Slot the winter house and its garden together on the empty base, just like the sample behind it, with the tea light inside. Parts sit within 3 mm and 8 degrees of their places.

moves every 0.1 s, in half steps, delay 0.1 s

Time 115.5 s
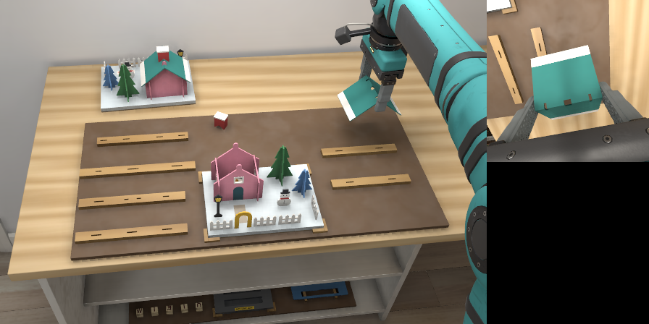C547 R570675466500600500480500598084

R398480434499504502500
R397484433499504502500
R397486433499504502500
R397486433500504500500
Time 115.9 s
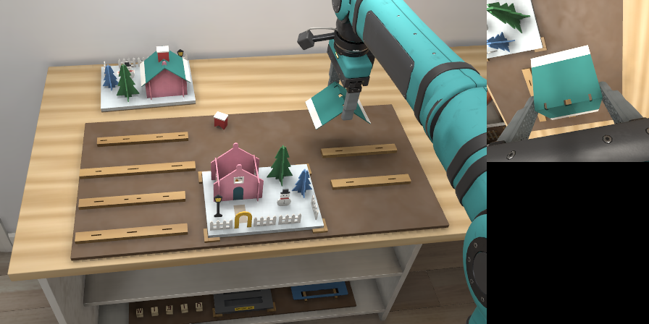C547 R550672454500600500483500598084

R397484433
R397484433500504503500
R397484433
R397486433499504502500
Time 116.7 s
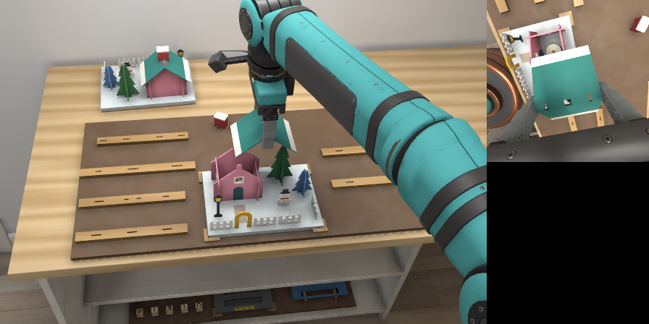C547 R512669430501600500487500599084

R461558472
R480554486
R495538493
R501518498500500500500
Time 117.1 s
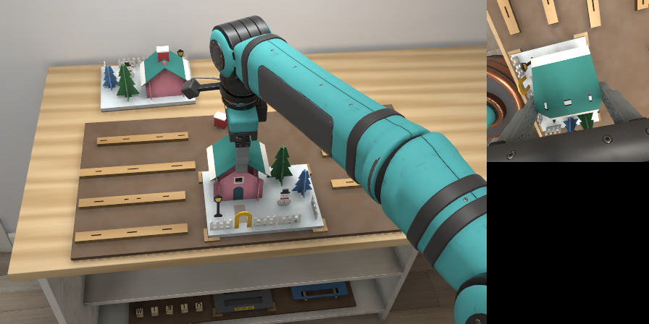C547 R505680425500600500487500599084

hold
R501496498
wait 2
R500500497
R500502497
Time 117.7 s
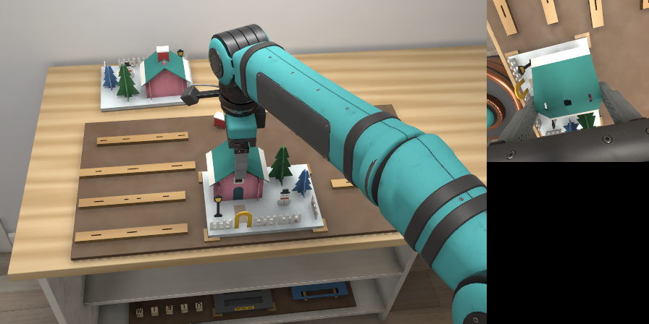C547 R505681425500600500487500599084

hold
hold
hold
R501502498
R503506500
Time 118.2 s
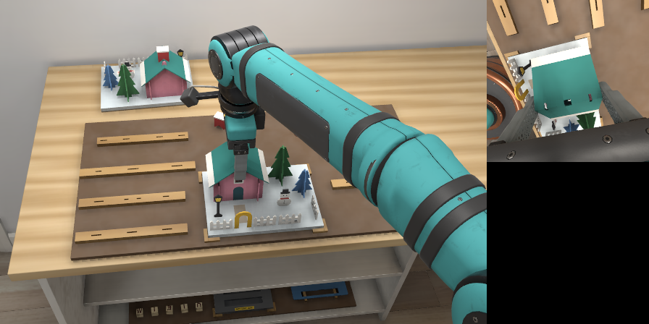C547 R504682425500600500487500599084

R503506500
hold
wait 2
R503502497
R503506497
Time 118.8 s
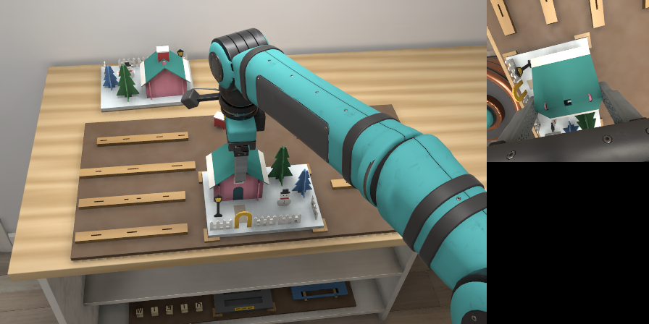C547 R505683425500600500487500599084

R503508497
R501508498
hold
hold
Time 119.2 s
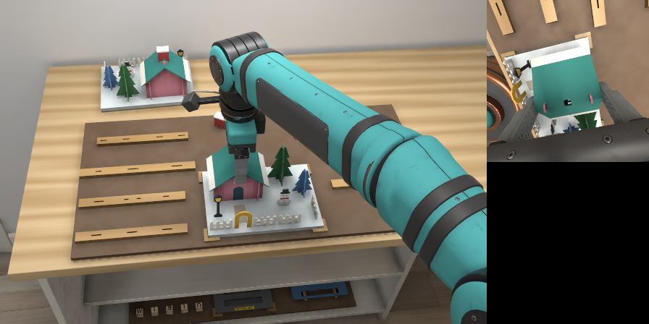C547 R505685425500600500487500599084

hold
R501498498500500500511
R501492498
R501476498
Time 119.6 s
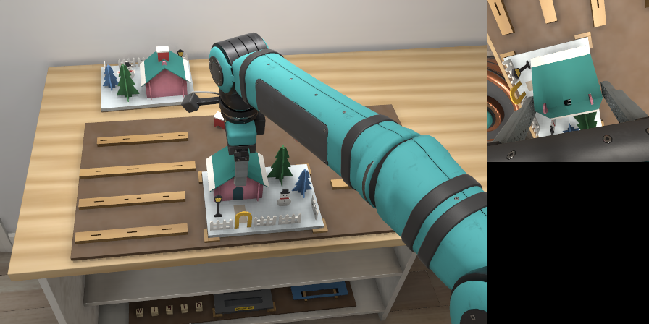C547 R505685426500600500487500599095

R500456500
R498442514500502500500
R496440533500506500500
R491456563500516500500
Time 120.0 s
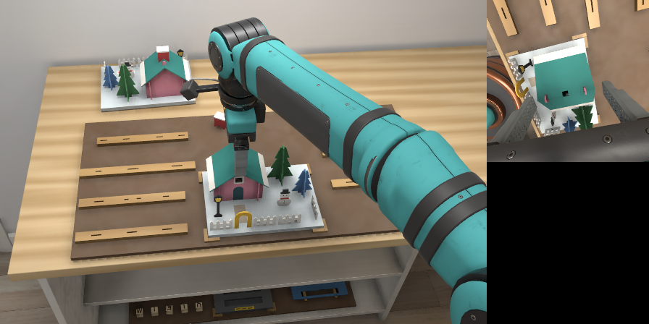C547 R504676428500600500489500599095

R486474585500526500500
R481496602500536500500
R482512608500542500500
R482522611502546501500
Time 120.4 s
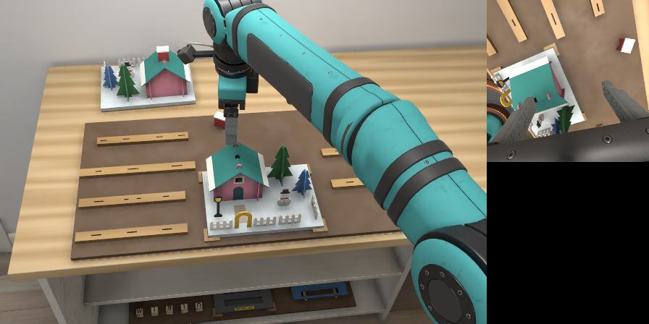C547 R501674446500600500509500600095

R483530609502544501500
R483540606502540501500
R482552598500532500500
R485566579500522500500
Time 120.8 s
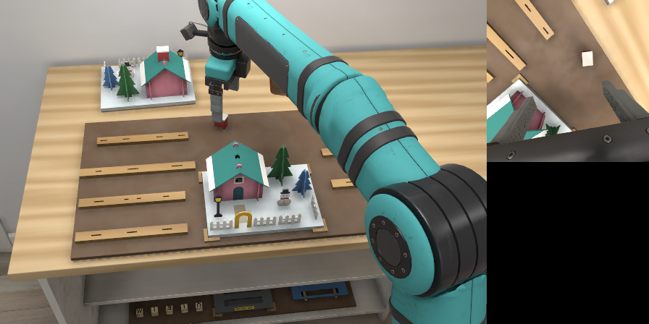C547 R497682466500600500535500594095

R490574558502514501500
R496566533
R501552514
R500528503
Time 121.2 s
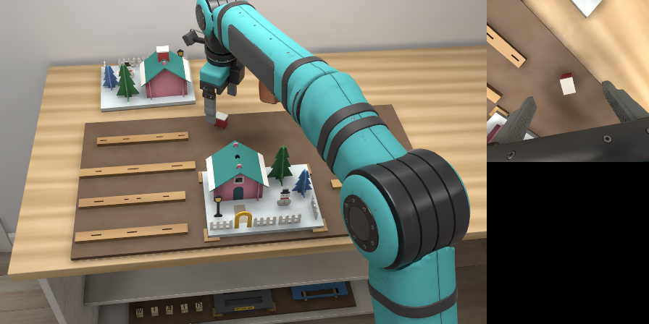C547 R496695474500600500541500591095

R501510498
hold
hold
R500504497500500500460
R498512496500500500460
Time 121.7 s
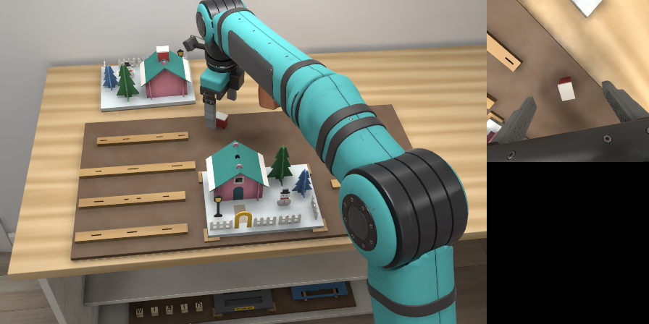C547 R496696475500600500541500591095

R498518496500500500460
R501518496
R503516497
R501512498500500500460
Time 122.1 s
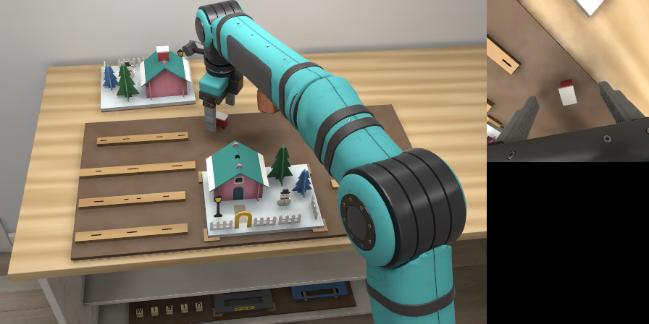C547 R495700474500600500541500591065

R501506498500500500479
hold
hold
hold
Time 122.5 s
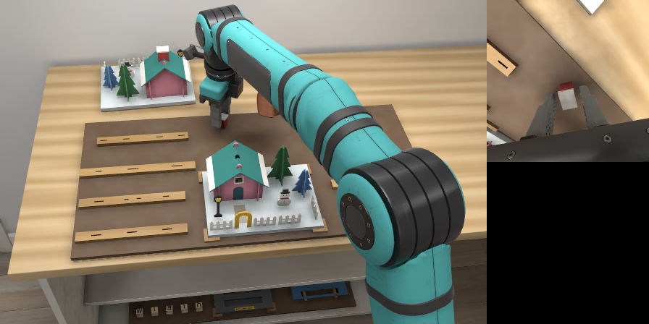C547 R495702474500600500541500591034

hold
hold
R501496498500500500483
hold
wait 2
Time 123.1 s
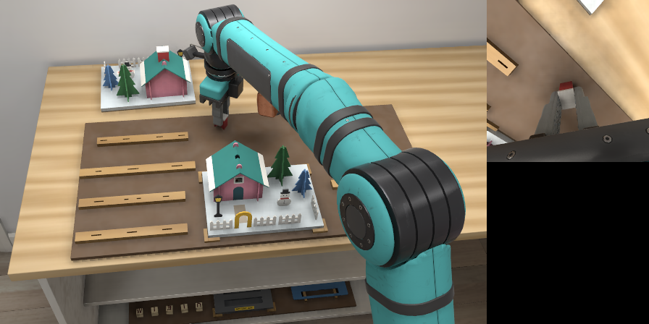C547 R495702474500600500541500591020

R503486497500500500497
R502468494
R504444480500496500500
R508424460500492500500
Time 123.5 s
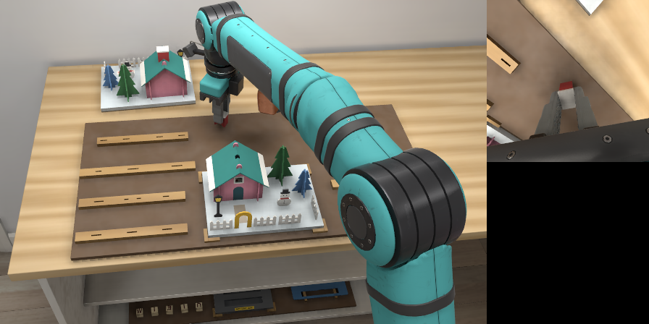C547 R496697473500600500540500592020

R512414437502484501500
R517418418502476501500
R518428405500468500500
R520436399500462500500
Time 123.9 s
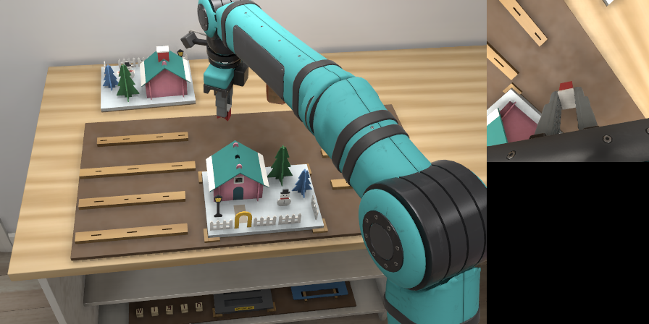C547 R498683460500600500527500596020

R520440396500460500500
R521440395500458500500
R520444396498462499500
R520450399498464499500
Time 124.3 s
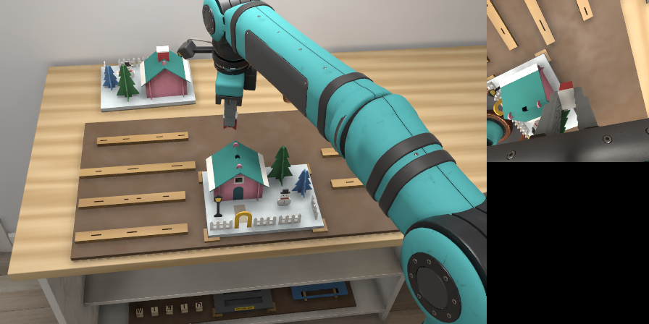C547 R502672441500600500501500600020

R517468409500472500500
R514492425500482500500
R510514451500492500500
R506528474
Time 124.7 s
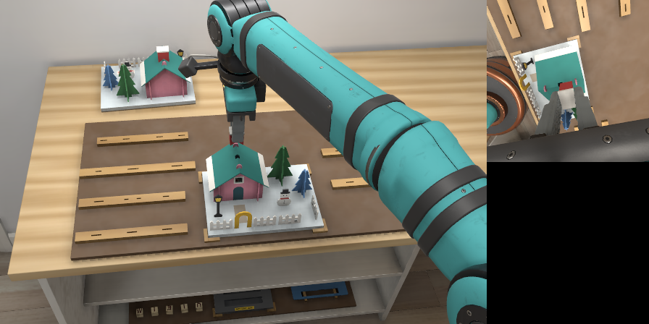C547 R504670427500600501487499599020

R503526487
R502516494
hold
hold
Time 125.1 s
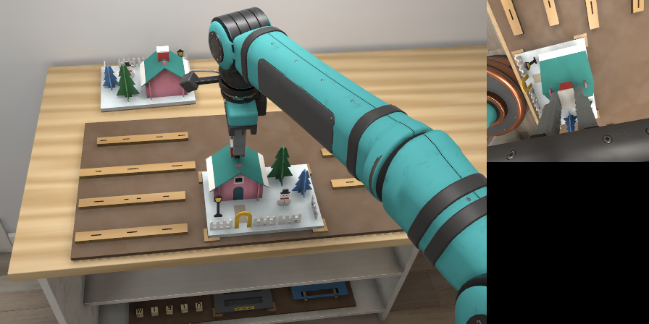C547 R505674425500600500487500599020

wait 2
R501500498
R501506498
R503510497
R503508497
hold
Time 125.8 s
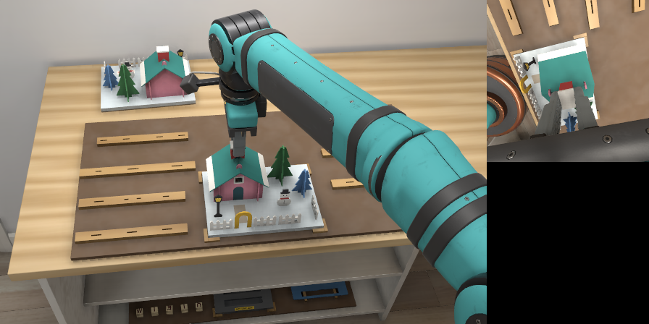C547 R505675425500600500487500599020

hold
R501496498
R503490497
hold
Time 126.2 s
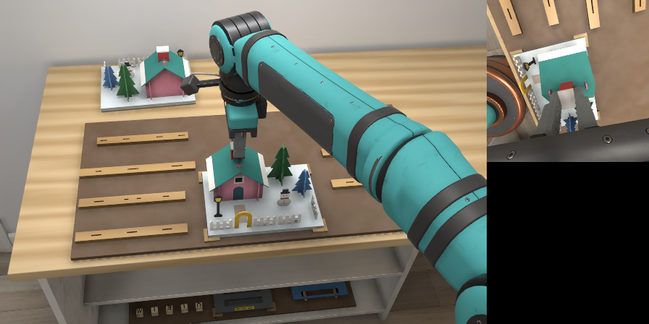C547 R505675425500600500487500599020

hold
hold
R501496498
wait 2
R500498497
R498502499
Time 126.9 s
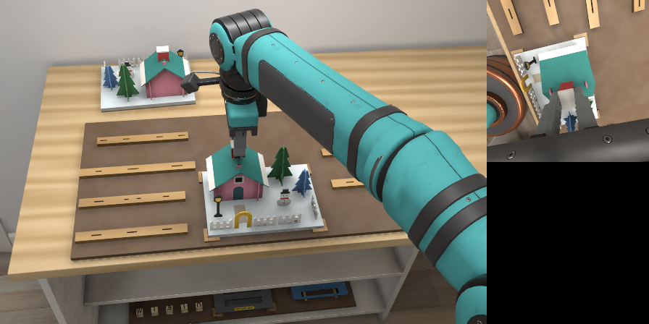C547 R505674425500600500487500599020

R500504500
R501506498
hold
hold
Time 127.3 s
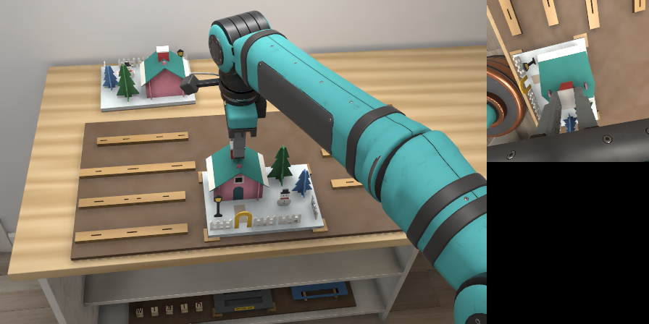C547 R505675425500600500487500599020

hold
R501494498
R501490498
R503490497
hold
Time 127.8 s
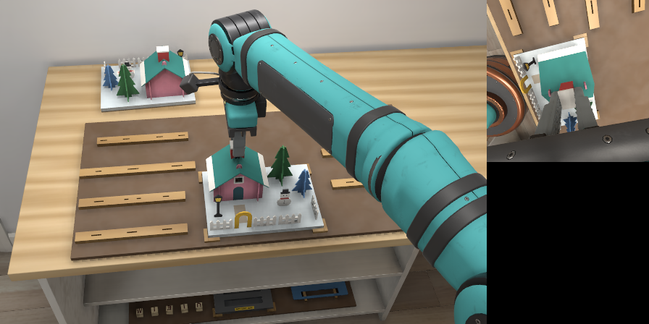C547 R505674425500600500487500599020

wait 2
R500498497
R500500497
R500504497
R503506497
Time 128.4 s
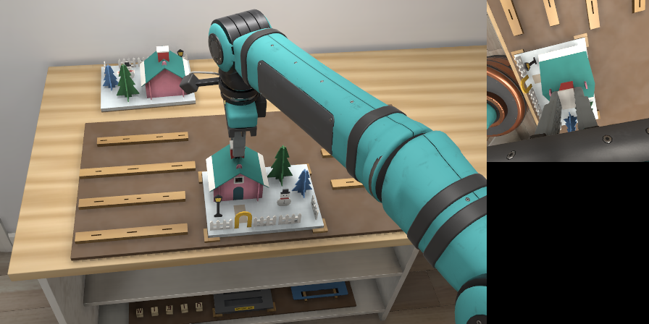C547 R504675425500600500487500599020

R503504497
hold
hold
R501494498
R501490498
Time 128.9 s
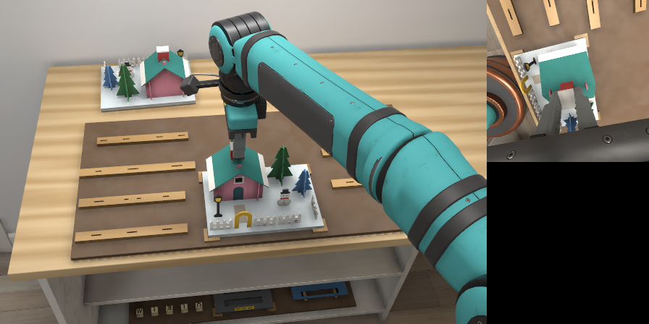C547 R505675425500600500487500599020

R503488497
hold
hold
hold
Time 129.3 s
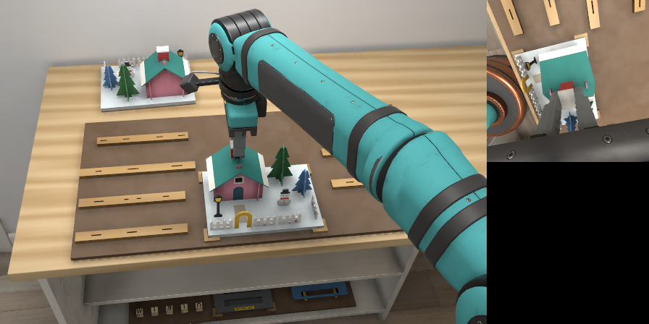C547 R505674425500600500487500599020

R500498500
R502500501
R502504501
R501508498
hold
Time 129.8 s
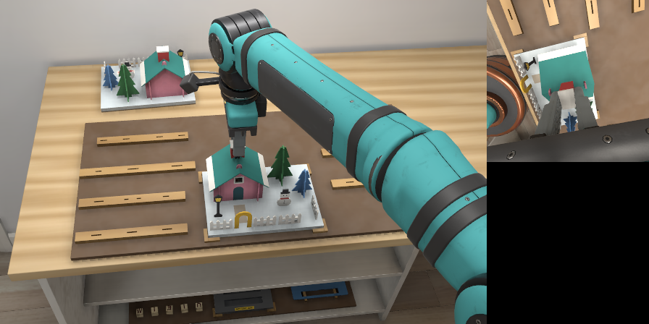C547 R505675426500600500487500599020

hold
hold
R501494498
R501490498
hold
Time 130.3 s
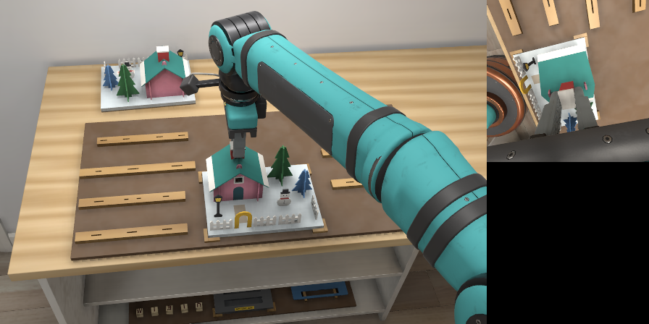C547 R505675426500600500487500599020

R503492497
hold
hold
hold
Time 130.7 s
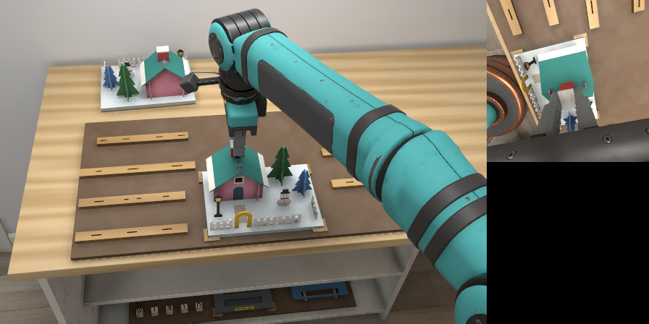C547 R505674425500600500487500599020

R500498497
R501500496
R501504496
R503506497
R501504498
hold
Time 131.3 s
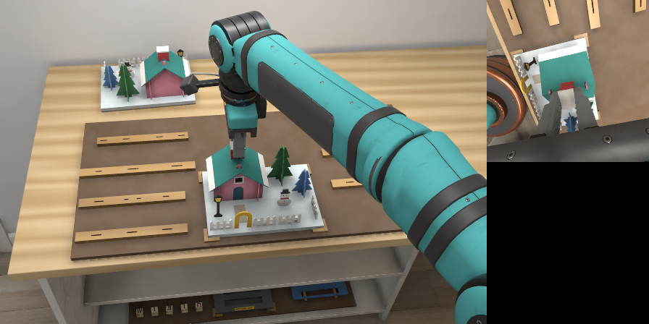C547 R505675425500600500487500599020

hold
R501494498
R503490497
R503488497
hold
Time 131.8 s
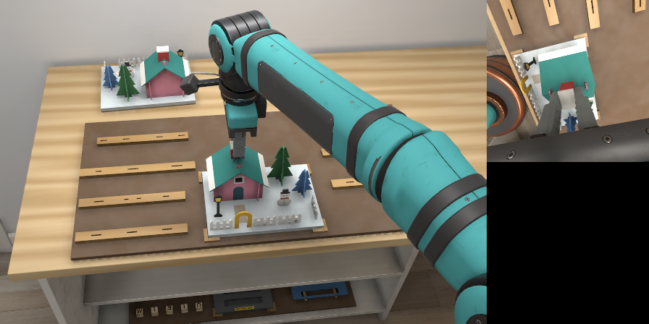C547 R505675425500600500487500599020

hold
hold
R501498498493500499500
R501498498487500500500
R500500500487500500500
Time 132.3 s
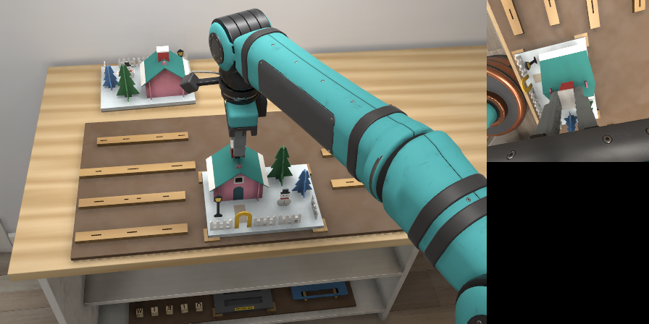C547 R505674425500600498487502599020

R501498498
hold
hold
hold
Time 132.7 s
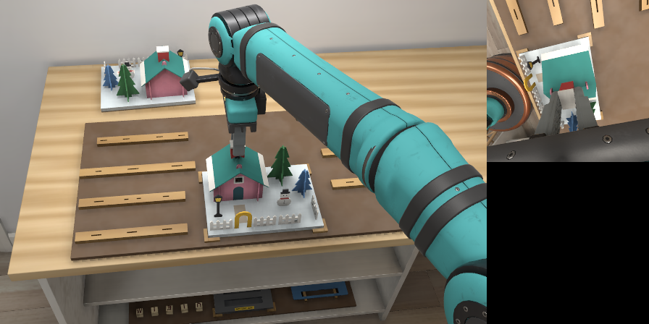C547 R505674425500600494487506599020

R501500498
R501504498
R503506497
R503506497
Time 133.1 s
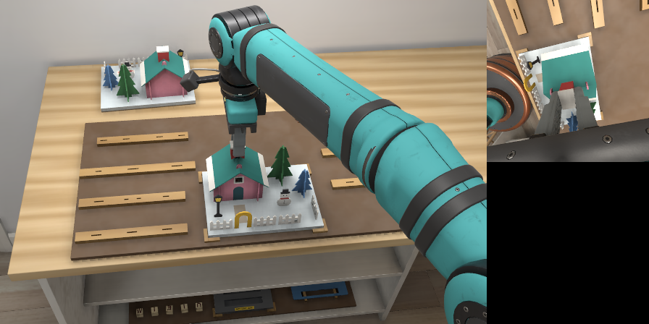C547 R505675425500600494487506599020

hold
R501500498
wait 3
R501502496
R501508496
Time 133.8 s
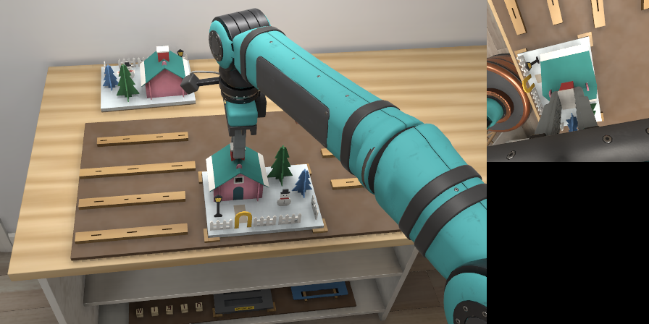C547 R505676425500600494487506599020

hold
R501502498
hold
hold
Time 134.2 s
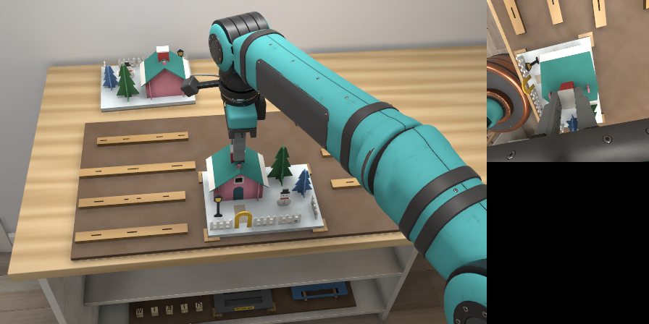C547 R505677425500600494487506599020

R501498498500500500510
R501496498
R501488498
R503478497
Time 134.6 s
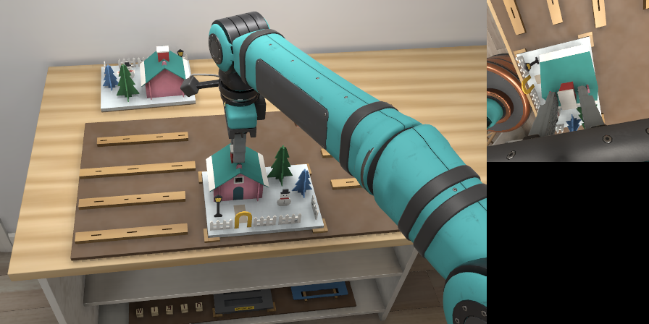C547 R505677425500600493487507599030

R503462497
R503448497
R501430498
R501422498
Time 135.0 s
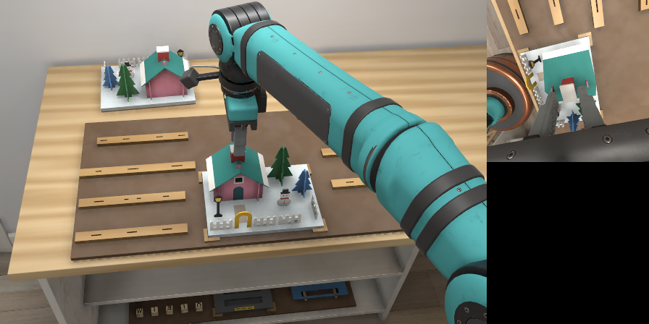C547 R505670425500600493487507599030

R501422498
R500434497
R501452496
R503468497
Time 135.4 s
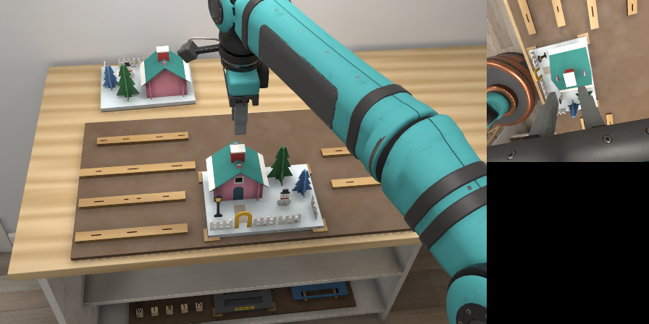C547 R505657425500600494487506599030

R501482498
R501492498
hold
hold
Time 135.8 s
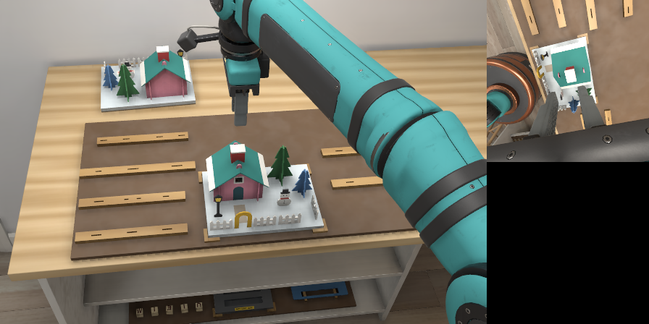C547 R505655425500600493487507599030

hold
hold
hold
hold
